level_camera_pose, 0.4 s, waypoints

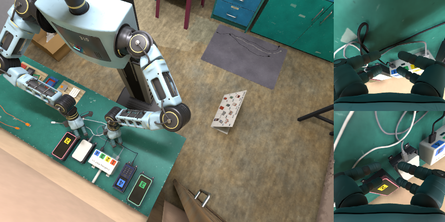R -463 932 187, 4 88 -47, 52 -42 -74, 28, tips 19 -22 109, 19 22 109, -19 22 109, -19 -22 109. L -304 938 158, -30 90 -33, 55 -12 -83, 28, tips 19 22 109, 19 -22 109, -19 -23 109, -19 23 109. Base. Camera 1774, -1 95 32, 100 1 0
R384733297504588453552458426028t500500500i500500500m500500500r500500500 L424735289470590467555488417028t500500500i500500500m500500500r500500500 B500500500

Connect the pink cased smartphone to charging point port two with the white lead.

R357733309501598481511481403028t500499500i500501500 L399734311488598487508488401028t500501500
